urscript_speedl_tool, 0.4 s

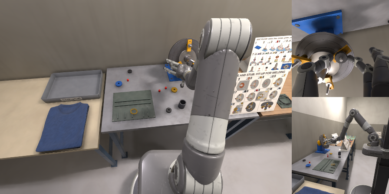R 237 646 744, -11 43 90, -98 -21 -2, 41, tips 0 -33 175, 30 95 176, 0 31 177, -30 95 177. Base. Head 0 54. Camera 1693, 0 81 59, 100 0 0

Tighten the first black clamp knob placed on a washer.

speedl(in_tool([0.002, -0.001, 0.001, 0.00, 0.00, -2.12]), a=5)
rq_move(192)
set_thumb([0.000, 0.000, 0.000])
set_index([0.000, 0.000, 0.000])
set_middle([0.000, -0.003, -0.002])
set_ring([0.000, 0.000, 0.000])
set_base([0.000, 0.000, 0.000])
set_head([0.00, 0.00])
